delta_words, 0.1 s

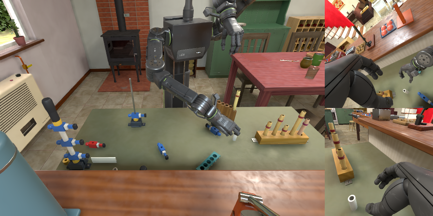R 300 533 578, 46 81 37, 63 0 -78, 38, tips 13 14 105, 20 64 105, 6 64 105, -8 34 55, -18 33 50. L 264 214 711, 0 100 0, -32 0 95, 45, tips 13 -11 104, 20 -68 105, 5 -68 105, -8 -34 56, -18 -33 50. Base. Camera 643, -1 58 82, 100 3 0

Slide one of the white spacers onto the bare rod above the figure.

R right 11 down 24 away 7 tipaway 0t500500500i500500500r500500500l500500499 L right 0 tipaway 0 open 1t500500500i500500500m500500500r500500500l500500500
